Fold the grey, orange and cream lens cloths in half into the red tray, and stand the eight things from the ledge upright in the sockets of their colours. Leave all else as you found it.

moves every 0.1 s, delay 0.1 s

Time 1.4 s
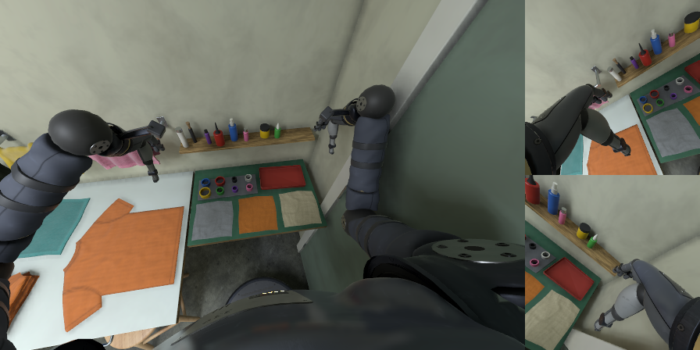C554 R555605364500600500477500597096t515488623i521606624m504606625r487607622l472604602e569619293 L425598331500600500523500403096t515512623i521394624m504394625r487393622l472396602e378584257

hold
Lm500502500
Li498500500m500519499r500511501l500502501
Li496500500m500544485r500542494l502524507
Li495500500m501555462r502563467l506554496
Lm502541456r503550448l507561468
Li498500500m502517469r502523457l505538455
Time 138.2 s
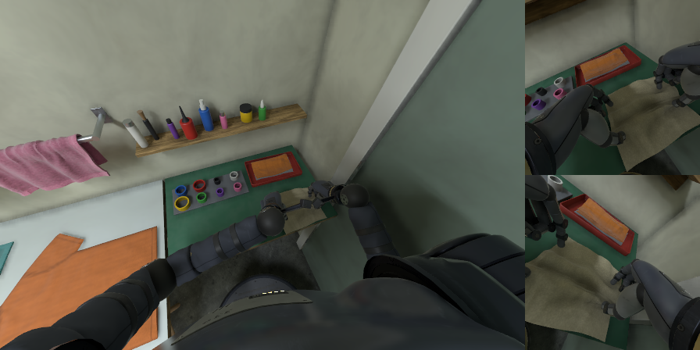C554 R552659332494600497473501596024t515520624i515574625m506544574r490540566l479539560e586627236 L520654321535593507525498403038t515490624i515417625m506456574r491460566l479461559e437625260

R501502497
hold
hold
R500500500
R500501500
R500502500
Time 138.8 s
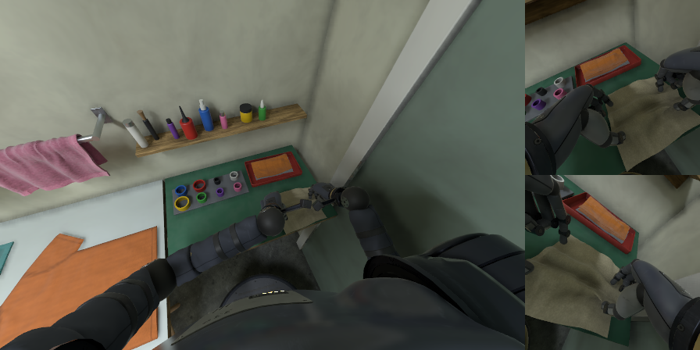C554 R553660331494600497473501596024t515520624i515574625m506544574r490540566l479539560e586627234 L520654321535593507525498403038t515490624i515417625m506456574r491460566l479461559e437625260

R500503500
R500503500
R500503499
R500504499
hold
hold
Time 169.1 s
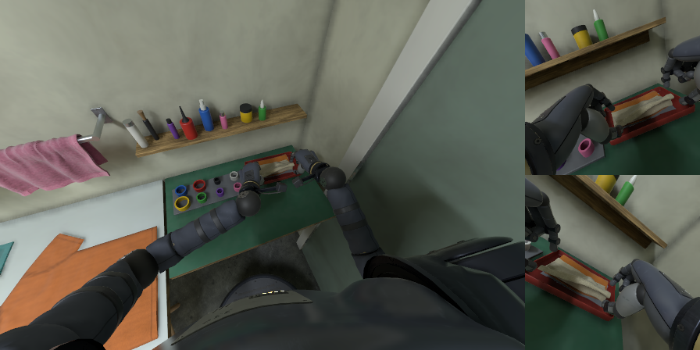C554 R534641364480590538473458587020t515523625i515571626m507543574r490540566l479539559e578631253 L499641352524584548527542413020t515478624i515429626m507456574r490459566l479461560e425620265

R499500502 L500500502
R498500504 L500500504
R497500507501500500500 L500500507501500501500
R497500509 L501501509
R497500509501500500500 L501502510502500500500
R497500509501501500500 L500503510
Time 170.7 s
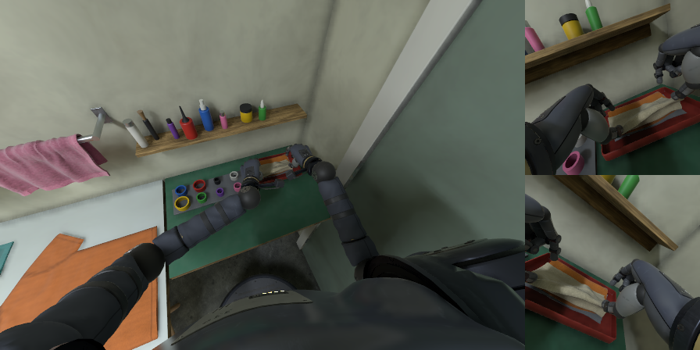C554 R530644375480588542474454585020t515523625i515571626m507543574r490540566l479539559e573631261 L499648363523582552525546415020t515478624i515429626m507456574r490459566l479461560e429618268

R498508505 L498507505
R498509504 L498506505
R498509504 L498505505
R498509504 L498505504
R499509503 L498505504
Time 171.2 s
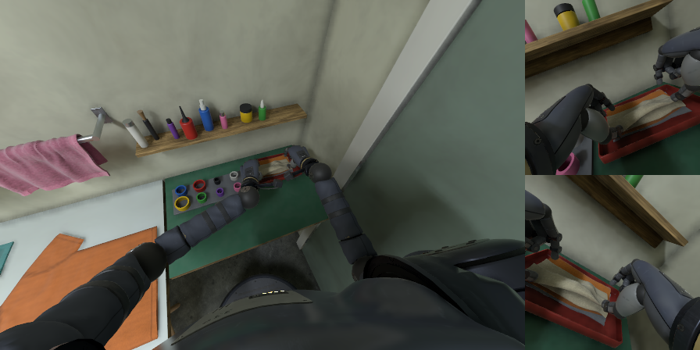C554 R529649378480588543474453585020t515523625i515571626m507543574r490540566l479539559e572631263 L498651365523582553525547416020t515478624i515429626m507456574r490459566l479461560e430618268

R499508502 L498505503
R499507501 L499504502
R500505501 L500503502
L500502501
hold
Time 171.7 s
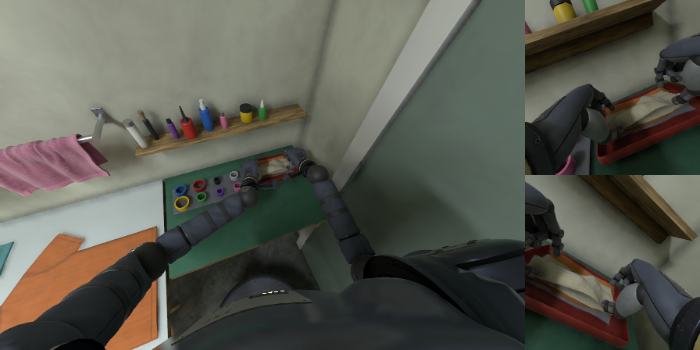C554 R529653379480588543474453585020t515523625i515571626m507543574r490540566l479539559e571631263 L497654367523582553525547416020t515478624i515429626m507456574r490459566l479461560e431618269

hold
L500500500498500499500t500499500i500503500
L500501500495500499500t500493499i501509498m500500499r500500499l500500499
L499501501493500498500t500497500i500504500m500500501r500501500l501500500
L499501501491500497500t500495499i500506499m499500500
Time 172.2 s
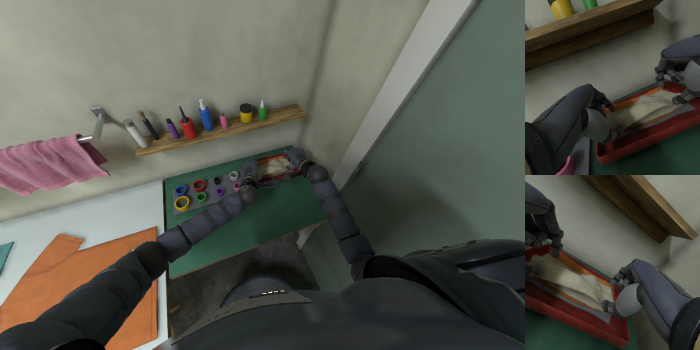C554 R529653379480588543474453585020t515523625i515571626m507543574r490540566l479539559e571631263 L497654367524583550526544414017t515476624i515432625m507456573r490459566l479461560e431618269

L499502501490500497500t501488497i501512497m500500498r500500498l500499498
L500502501489500497500t500499500i500502500m500500501r500499500l500499500e498492510
L500502501489500497500t500503501i500495501m500500501r500500501l500500501
L499502501489500496500l500501501
L499503501489500496500
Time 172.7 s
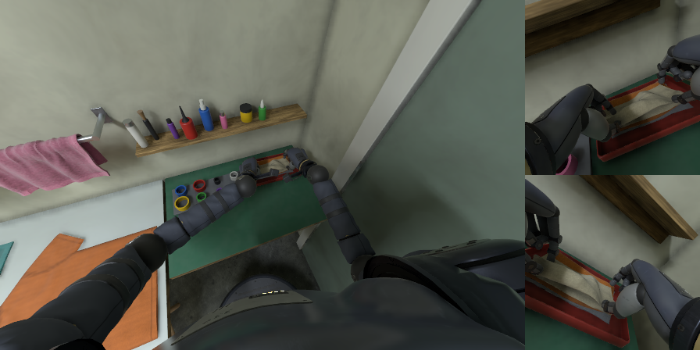C554 R529653379480588543474453585020t515523625i515571626m507543574r490540566l479539559e571631263 L497655367529589534528526408008t515470623i516438625m506457574r490460565l479460559e430615273

L499502502490500497500
L500502501492500498500
L500501501494500499500
hold
L500500500499500500500
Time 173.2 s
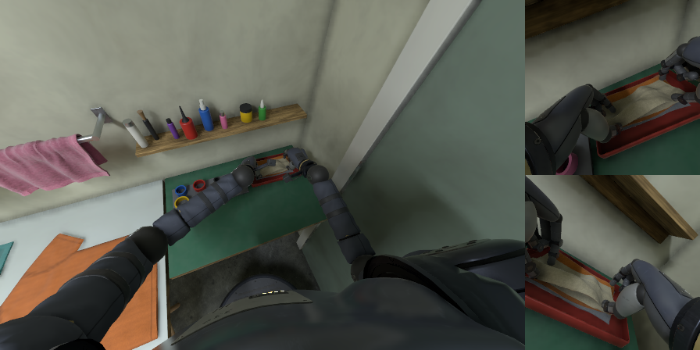C554 R529653379480588543474453585020t515523625i515571626m507543574r490540566l479539559e571631263 L497657367533592519529510405013t515473624i516434625m506456574r490460566l478461560e430612277

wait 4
L500501500
hold
hold
hold
L501501500
hold
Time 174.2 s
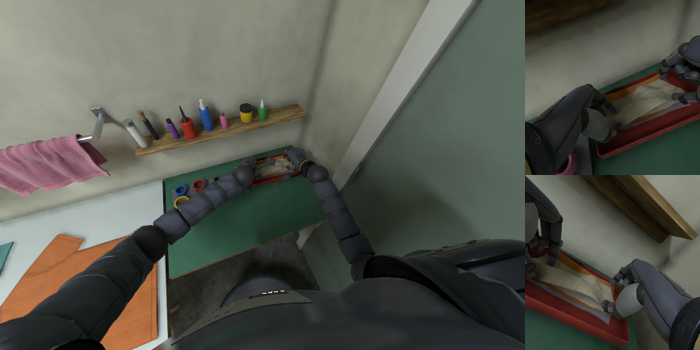C554 R529653379480588543474453585020t515523625i515571626m507543574r490540566l479539559e571631263 L497657367533592519529509405013t515473624i516434625m506456574r490460566l478461560e431612277

L501502500
L500501500
hold
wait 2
L500501500
hold
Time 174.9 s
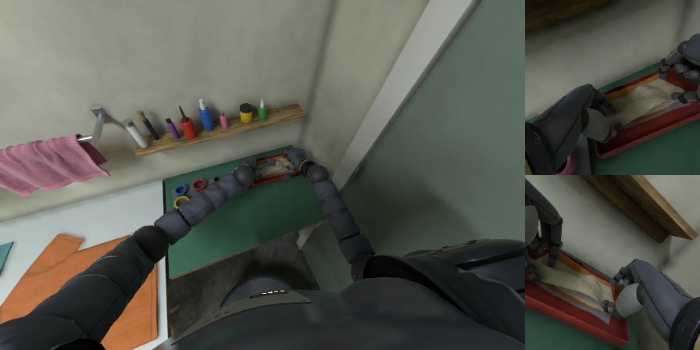C554 R529653379480588543474453585020t515523625i515571626m507543574r490540566l479539559e571631263 L498658367533592519529509405013t515473624i516434625m506456574r490460566l478461560e431612277

hold
hold
L501501501
hold
hold
hold
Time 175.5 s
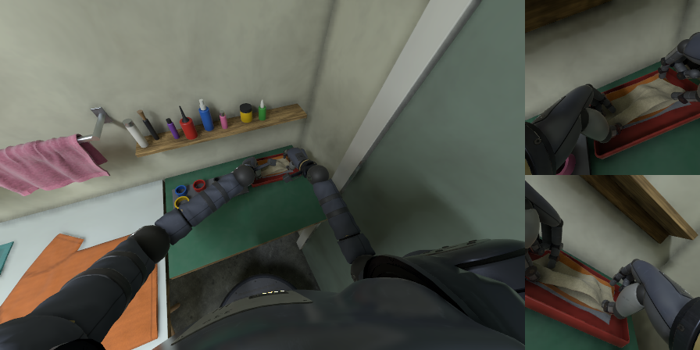C554 R529653379480588543474453585020t515523625i515571626m507543574r490540566l479539559e571631263 L498658367533592519529509405013t515473624i516434625m506456574r490460566l478461560e432612277

L500501500
hold
hold
Li499499500
L500501500
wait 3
L500501500499500500500t499500501
L500501500498500499500
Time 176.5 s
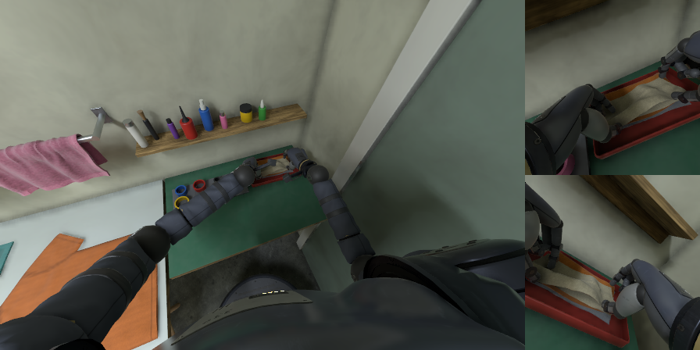C554 R529653379480588543474453585020t515523625i515571626m507543574r490540566l479539559e571631263 L498659367533592518529509405013t515473624i515434625m506456574r490460566l478461560e432612277

L500501501497499499500
L500502501496499499500t500501500
L500502501496500499500
L499502501496500499500
hold
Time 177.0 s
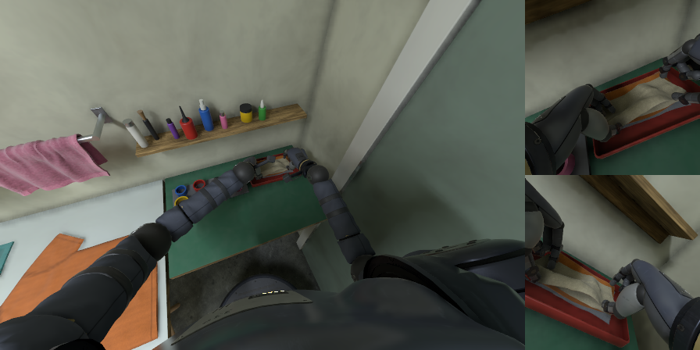C554 R529653379480588543474453585020t515523625i515571626m507543574r490540566l479539559e571631263 L498659368535593513529502404012t515472625i515434625m506456574r490460566l478461560e433611278

L500501500t500501500
hold
Lt500501500i500499501
L500502500
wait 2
Lt500503500i499495500
L500502501t500506500i499492500
L499501502i499491500
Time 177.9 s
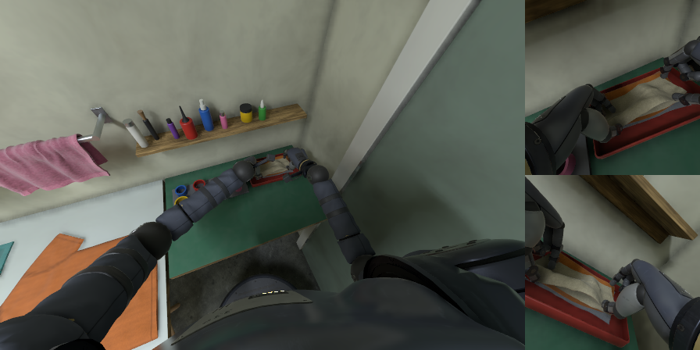C554 R529653379480588543474453584020t515523625i515571626m507543574r490540566l479539559e571631263 L498659368535593512530501405015t515475625i515433625m506457574r490460566l478461560e433611279

L499501503t500503500i499491500
L499501503i499493500
L499501503
L499501503
L499501502i500499500
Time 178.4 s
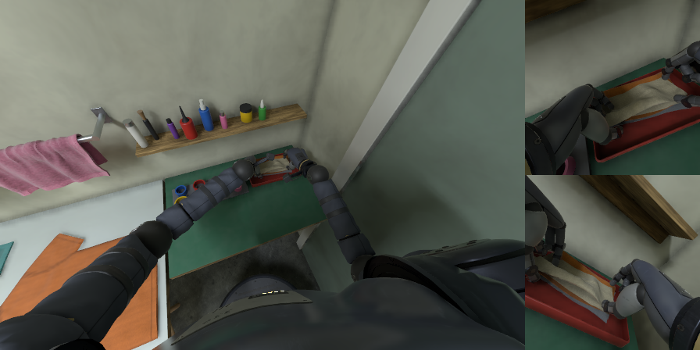C554 R529653379480588543474453585019t515523625i515571626m507543574r490540566l479539559e571631263 L498659369535593512530501404024t515479625i515425625m506457574r490460566l478461560e433610279

hold
Li500500501
L500501501i499500501
Lt500499500i499501500
hold
L500502500
Li500501500
hold
L500502499
L501502498
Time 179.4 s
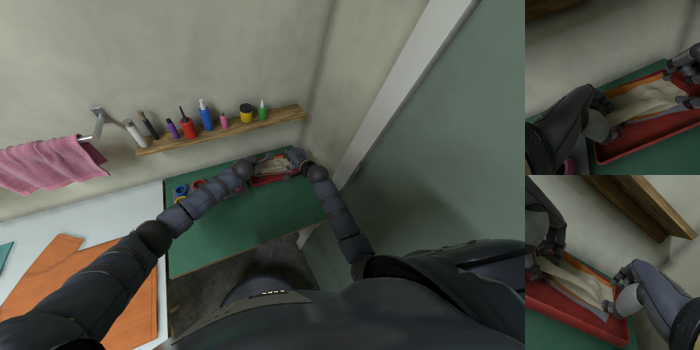C554 R529653379480588543474453585019t515523625i515571626m507543574r490540566l479539559e571631263 L497659370535593512530501405022t515479625i515427625m506457574r490460566l478461560e433610280

L501501496i500501500
L501502495i500502500
L502502495
L502502495
L501502496i500502500
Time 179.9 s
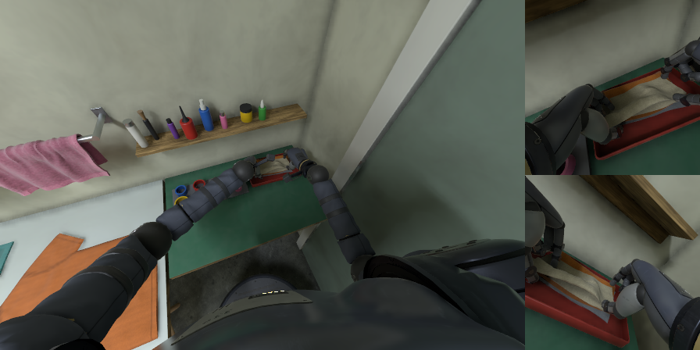C554 R529653379480588543474453585019t515523625i515571626m507543574r490540566l479539559e572631263 L498659368535593512530501405022t515479625i515427625m506457574r490460566l478461560e433611279

L500501497
hold
L500502499i500502500
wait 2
R500498500498500500500 L500501500
R500496500497500499500 L500500500i499503500
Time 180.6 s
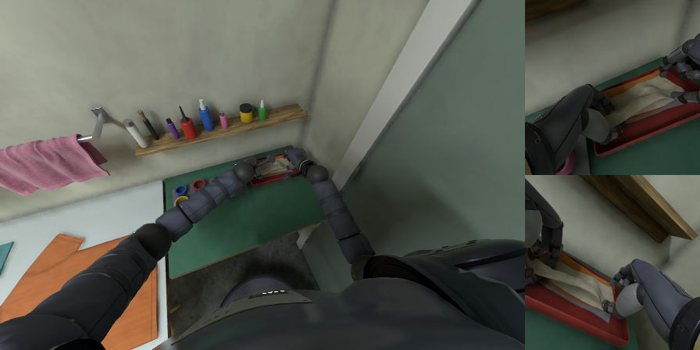C554 R529653379480588543474453585019t515523625i515571626m507543574r490540566l479539559e571631263 L498659367535593512530501404022t515479625i515427626m506457574r490460566l478461560e433611278

R500494499495500499500 L500499500499500499500
R500493498493500498500 L500498499
R501493498493500498500 L500498500
R501493497493500498500 L500497500i500501499
R502494496492499498500e498498508 L500497500i500500499
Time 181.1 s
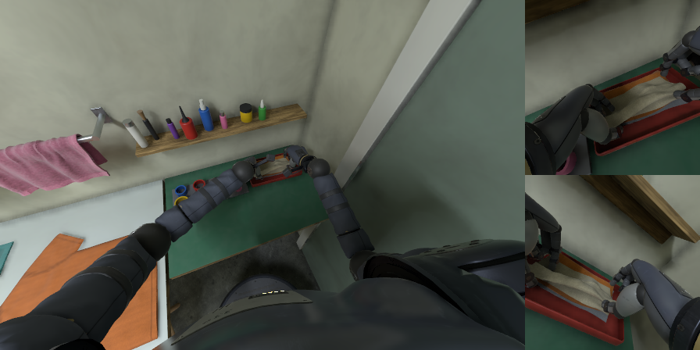C554 R529650378482592534473462589019t515523625i515571626m507543574r490540566l479539559e571630267 L498658367536593511530500404020t515479625i515429626m506457574r490460566l478461560e432611278

R502494495492499497500e498498509 L500497500i500499500
R502495495493500497500e500498508 L500497499
R502495494493500498500 Li500498500
R502496495494500499500 L499499499
R501498497496500499500
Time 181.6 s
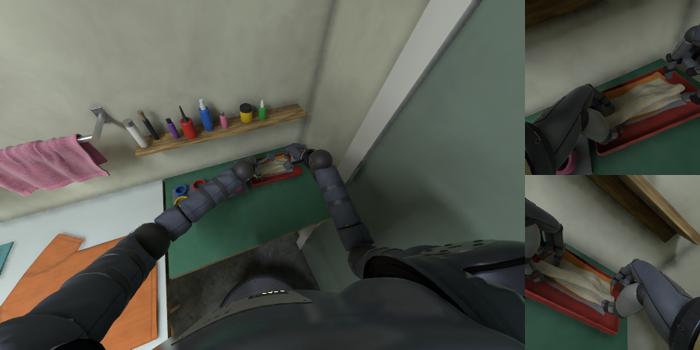C554 R530647375486597521472475593019t515523625i515571626m507543574r490540566l479539559e571629270 L498657366536593511530500404021t515478625i515428625m506457574r490460566l478461560e432611278

R500500498498500499500
R500500499
hold
hold
R500501502499500500500
R499503503
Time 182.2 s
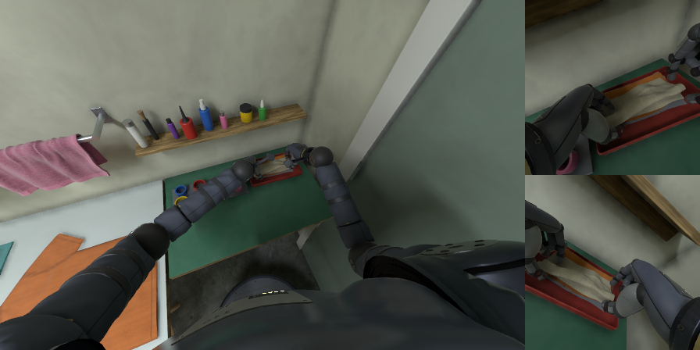C554 R530647374487598518471479594019t515523625i515571626m507543574r490540566l479539559e571629272 L498657366536593511530500404021t515478625i515428625m506457574r490460566l478461560e432611278

R499505505498500499500
R498507506497500498500
R498508506497500499500
R498508505497500499500
R499509505497500499500 L500499500
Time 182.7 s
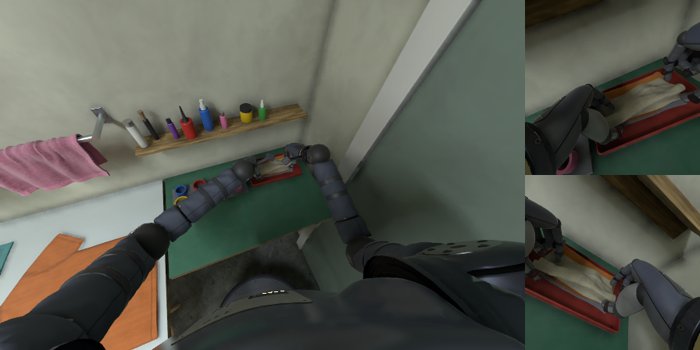C554 R530650376489598514471484594019t515523625i515571626m507543574r490540566l479539559e570628275 L498657366536593511530500404021t515478625i515428625m506457574r490460566l478461560e432611278

R499509504497500499500
R500509503
R500509502498501499500 L500500500
R500507502
R499505501499500500500
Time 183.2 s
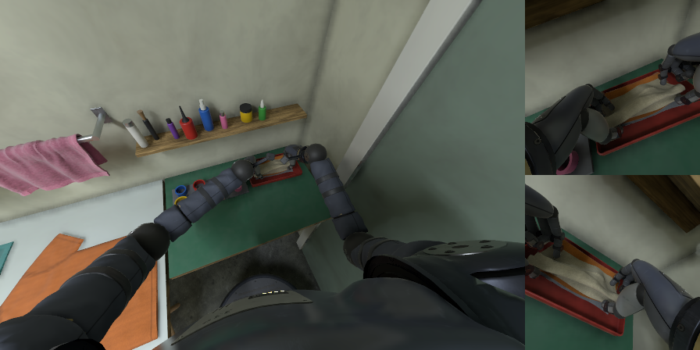C554 R530655378490599509471489595019t515523625i515571626m507543574r490540566l479539559e569627278 L498657366536593511530500404021t515478625i515428625m506457574r490460566l478461560e432611278

hold
R500501500
hold
hold
Rt500505500i500495500 Lt500495500i500503500
Rt500506500 Lt500494500i500504500
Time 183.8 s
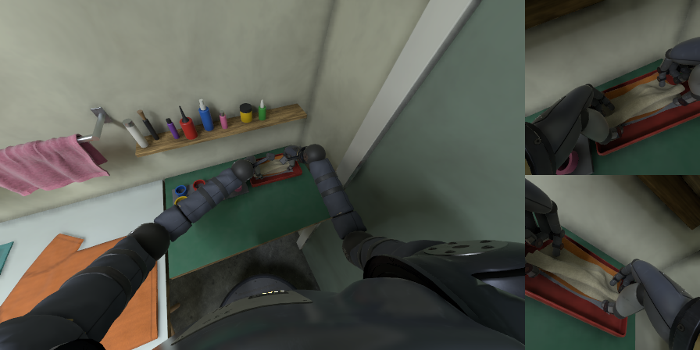C554 R529656378490599508471490595019t515523625i515571626m507543574r490540566l479539559e568627278 L498657366536593511530500404021t515478625i515428625m506457574r490460566l478461560e432611278

Rt500506500i500494500
Rt500505500i500494500 Lt500495500i500504500
Rt500505500i500494500 Lt500495500i500504500
Rt499504500i500494500 Li500504500
Rt500505500i501494500 Lt500496500i500504500
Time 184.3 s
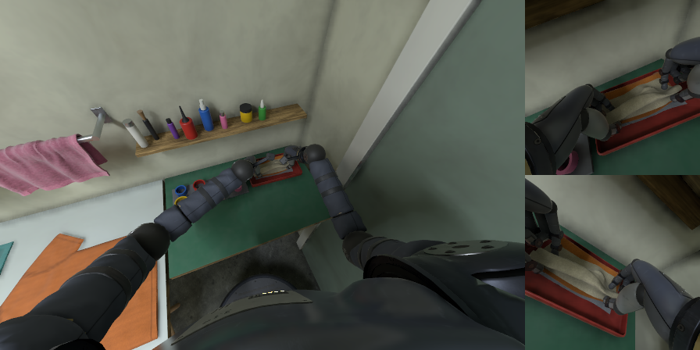C554 R530656378490599508471490595006t515532625i515561626m507543574r490540566l479539559e568627278 L498657366536593511530500404010t515470625i515433625m506457574r490460566l478461560e432611278

Rt500505500i501494500 Lt500495500i500504500
Rt500505500i501494500 Lt500495500i500504500
Rt500506500i501494500 Lt500495500i500504500
Rt500506500i501494499 Lt500495500i500505500
Rt500506500i501493498 Lt500495500i501505500
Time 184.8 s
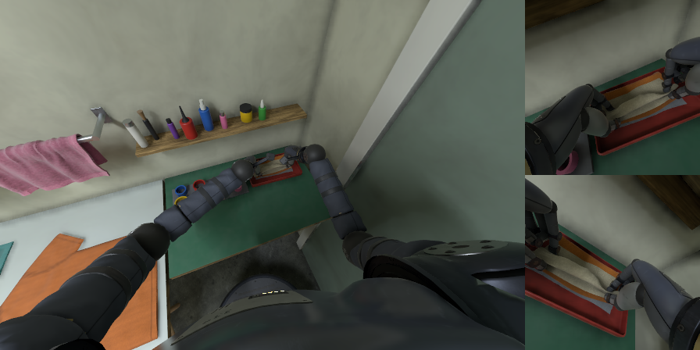C554 R530656378490599508471490595000t515538625i517554626m507543574r490540566l479539559e568627278 L498657366536593511530500404000t515463625i515439625m506457574r490460566l478461560e432611278

Rt500508499 Lt500495500i501505500
Rt500508497i500493498 Lt500494500i501505500
Rt501517493i502485494m500500498r500500498l500501498 Lt500494500i500505500
Rt502524490i504477490m500500497r500500497l501500497 Lt500494499i500506499
Rt503526489i505476489m500500497r500500497l501500497 Li501508499
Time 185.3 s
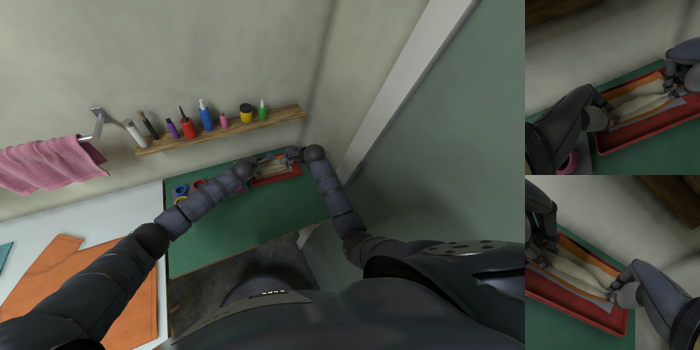C554 R530656378490599508471490595000t515538625i516552626m507543573r490540565l479539558e568627278 L498657366536593511530500404000t515458626i516443627m506457574r490460566l478461560e432611278

Rm500500497r500500497l501500497 Lt500491498
Rm500500497r500500497 Lt502482495i503515495m500500498r500499498l501499498
Rm500500497r500500497l500500498 Lt502474490i504523490m500500497r500500497
Rm500500497r500500497l500500498 Lt503471488i505526488m500500497r500500497l501499497
Rm500500497l500501498 Lt502472489m500500497r500500497
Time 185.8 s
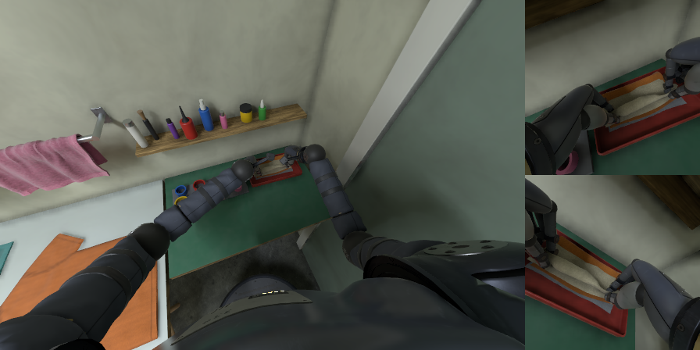C554 R530656378490599508471490595000t515538625i517551626m507543568r490540560l479539554e568627278 L498657366536593511530500404000t515457626i517443627m506456572r490460564l479460558e432611278

Rm500500497r500501497l500501498 Lm500500497r500500497l500500498
Rm500500497 Lt503473489m500500497r500500497l500500498
Rm500501498l500501499 Lm500500497r500500497l500500498
Rr499501499l500501499 Lm500500497l500499498
Rm500501499 Lm500500497r500499497l500499498
Rr500501499l500501499 Lm500500497l500499498
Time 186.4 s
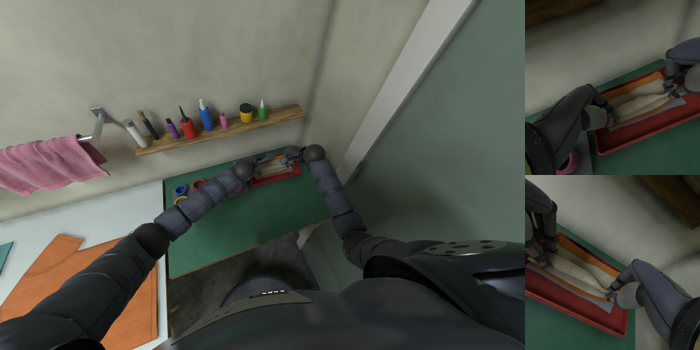C554 R530656378490599508471490595000t515538625i517551626m507544563r490541557l478541551e568627278 L498657366536593511530500404000t515457626i516443627m506456567r490460559l478459554e432611278

Rr500502499 Lm500500497r500499498l500499498
hold
Lm500499498r500499499
hold
Lr499499499
Lr499499499
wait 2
R500496500 L500497499502500501500
R500492499 L501492499503500501500
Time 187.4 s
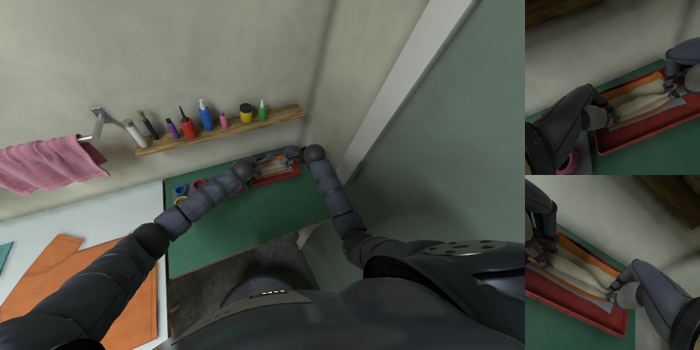C554 R530656378490599508471490595000t515538625i517551626m507545563r490543556l478542551e568627278 L498656366536593512530501404000t515457626i516443627m506454563r489457556l478458551e432611278

R501487499 L501488497505500502500
R501485498 L501485496506501502500
R501483497 L502484495505501502500
R501483495501500500500 L502483494505500501500
R502483494502500500500 L502483493504500501500
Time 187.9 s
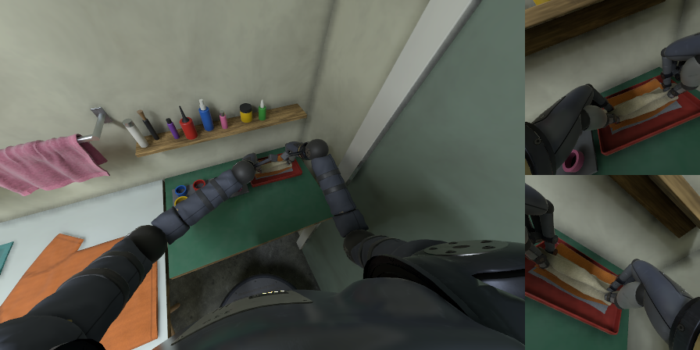C554 R530649377490599508471489595000t515538625i517551626m507545563r490543556l478542551e569627279 L499649365533592520529510405000t515457626i516443627m506454563r489457556l478458551e430612277

R503483492502500500500 L501484492503500501500
R503483491502500501500 L502484490502500501500e494498500
R503484489502500501500 L502485489502500501500
R503486489502500501500 L503485489
R503486489 L503486488502500500500
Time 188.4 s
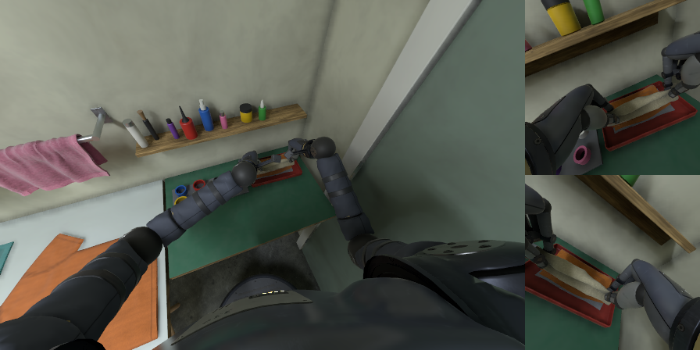C554 R531640373489599512471485595000t515538625i517551626m507545563r490543556l478542551e572627276 L499641360531592525529516405000t515457626i516443627m506454563r489457556l478458551e427612276

R504486488501500500500 L503487487
R504487486502500500500 L503488486501500501500
R503489485 L504488485501500501500
R503490485501500501500 L505489484502500500500
R504493484501499501500 L504493484
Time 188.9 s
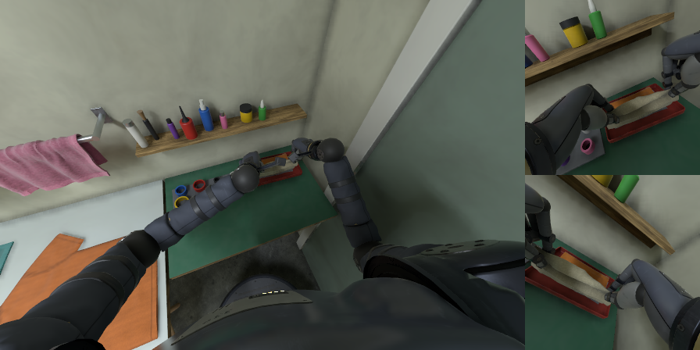C554 R533634366489598515472482594000t515538625i517551626m507545563r490543556l478542551e575628272 L501634353531591527529518406000t515457626i516443627m506454563r489457556l478458551e426613274

R504495484 L504496484e498502497
R504497484 L504498484500500501500
R504498483 L504498484
R504499483 L504499483
R504499483 L504499483
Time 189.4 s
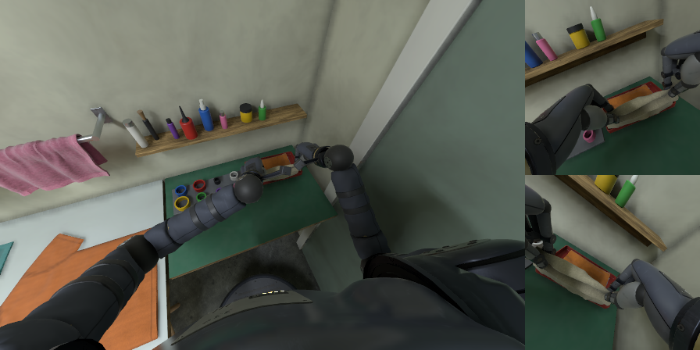C554 R535631357488598516471481594000t515538625i517551626m507545563r490543556l478542551e578629265 L503632344530591528529520406000t515457626i516443627m506454563r489457556l478458551e426615272

R503500486 L503500486
R502500490 L502500490
R501500495 L501500495
hold
hold
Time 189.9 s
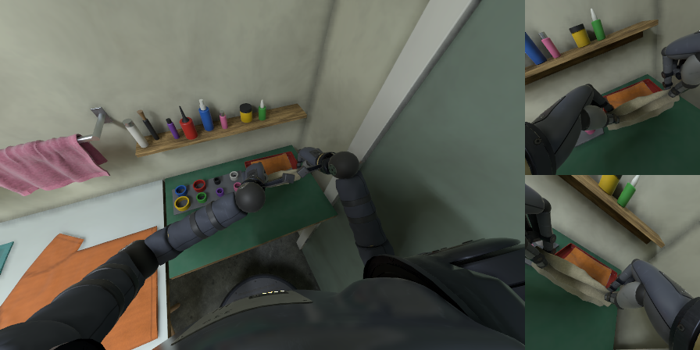C554 R536631352488598516471481594000t515538625i517551626m507545563r490543556l478542551e580629260 L504632339530591528529520406000t515457626i516443627m506454563r489457556l478458551e426617270

hold
hold
R500500500
hold
hold
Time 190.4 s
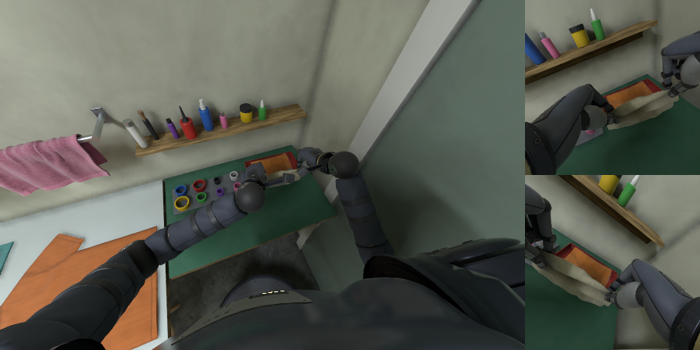C554 R536631352488598516471481594000t515538625i517551626m507545563r490543556l478542551e580629260 L505632339530591528529519406000t515457626i516443627m506454563r489457556l478458551e426617270

hold
hold
R500500497500501500500 L500500497
R501500494 L501501494499501499500
R501501491499502499500 L501502491499502499500
R501501489498502499500 L501502489498502499500
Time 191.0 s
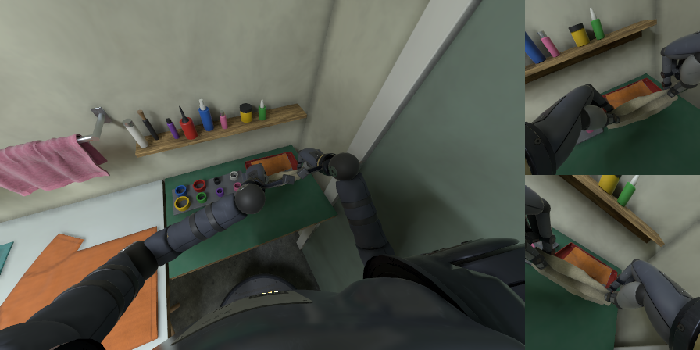C554 R537631350488598516472482594000t515538625i517551626m507545563r490543556l478542551e580629259 L505632337531591527528518406000t515457626i516443627m506454563r489457556l478458551e426617269

R501502487498502500500 L502502487498502499500e496500497
R502502487498502500500e497502488 L502503487498502499500
R503503487498502499500 L502504487498502500500
R502503487498502499500 L502504487498502500500
R502504487498501499500 L502505487497501499500
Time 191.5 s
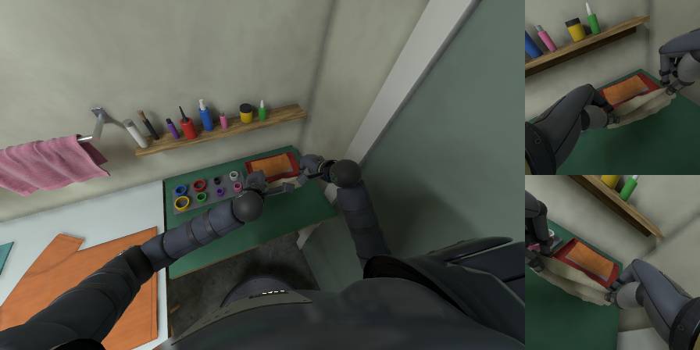C554 R538633343490599513476485596000t515538625i517551626m507545563r490543556l478542551e579630253 L506634331533592523524515404000t515457626i516443627m506454563r489457556l478458551e424618267

R503505487497501499500 L503506487497501499500
R504505487497500499500 L504506487497500499500
R503506487497500499500 L504507487497500499500
R503507490497500499500 L503508489497500499500
R502508493496500499500 L501509493497500500500
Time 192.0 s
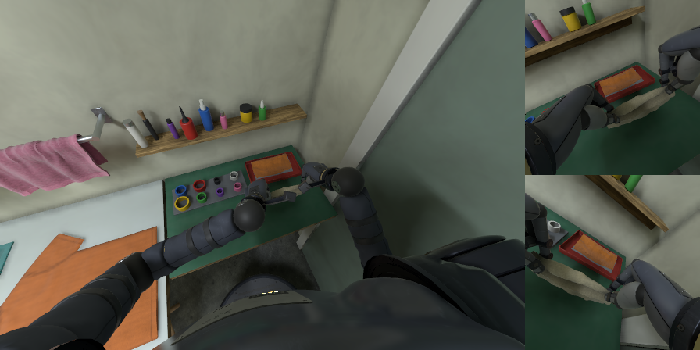C554 R539636336492599508476490597000t515538625i517551626m507545563r490543556l478542551e580630248 L508637323535592517524509403000t515457626i516443627m506454563r489457556l478458551e424620263

R500510499496500499500 L500511499497500499500
R498512503497500500500 L499512504497500499500
R497511507498500500500 L497511507497500499500e497498502
R497509509 L496509508e497497504
R496507511 L496506510500499500500
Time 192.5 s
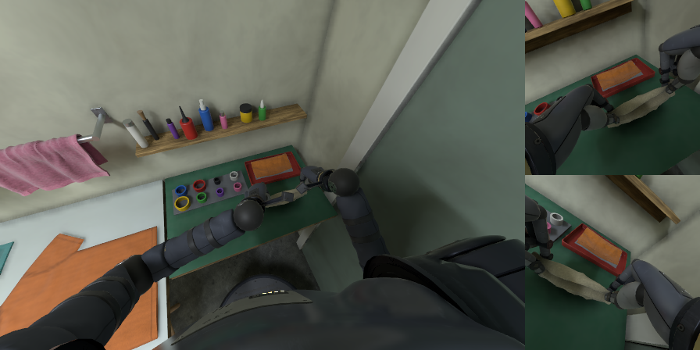C554 R539641337492600503476496597000t515538625i517551626m507545563r490543556l478542551e580630248 L507643324536592513524504403000t515457626i516443627m506454563r489457556l478458551e424621262

R495506511501499500500 L496505512
R495505512 L496504513501499500500
R496504513501499500500 L495504513
R496505513502499501500 L495504512502499501500
R496506512503499501500 L495504511503499501500
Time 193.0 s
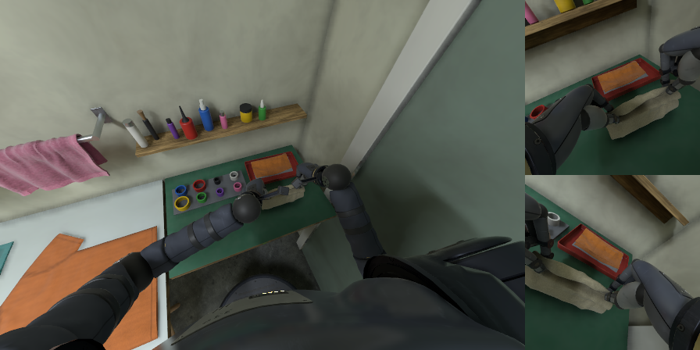C554 R537644344492600504475495597000t515538625i517551626m507545563r490543556l478542551e578631252 L505646331536592514525505403000t515457626i516443627m506454563r489457556l478458551e423620263

R496507509503499501500 L496505510503499501500
R496507508503499501500 L496506510503499501500
R497506507 L497505508
R498504506502499500500 L498504505502499500500
hold
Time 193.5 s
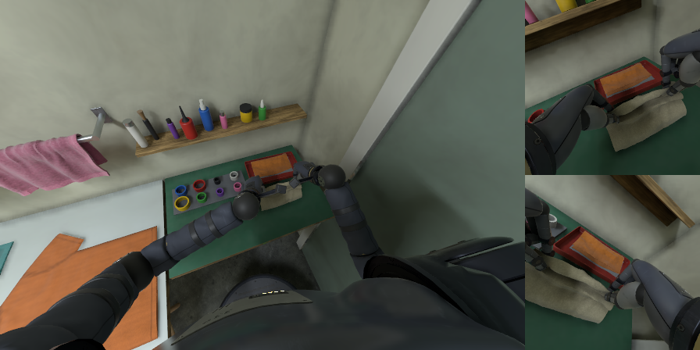C554 R535647348491599508473490596000t515538625i517551626m507545563r490543556l478542551e577631254 L503648336534592519527510404000t515457626i516443627m506454563r489457556l478458551e423620263

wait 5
R500500500
hold
hold
R500501500 L500501500
R500503500501500501500 L500503500502500501500
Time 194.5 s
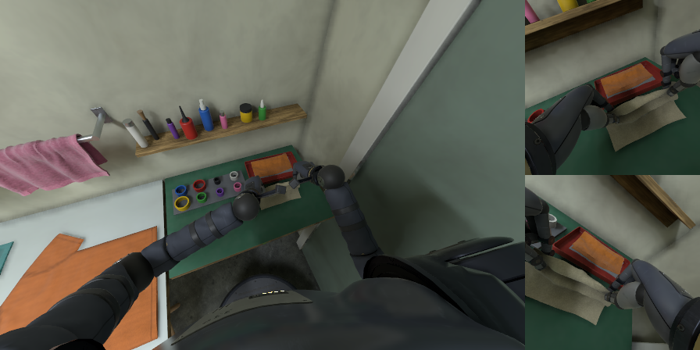C554 R535648349491599509473489596000t515538625i517551626m507545563r490543556l478542551e577631254 L503649336534592520527511404000t515457626i516443627m506454563r489457556l478458551e423620263

R500505499503500501500 L500505499503500501500
R501506498504501502500 L500506498504500501500e498500498
R501507498504501502500 L500507498504500502500e498500498
R501508498504500501500 L500508499504500502500
R500508498503500501500 L501509499503500501500
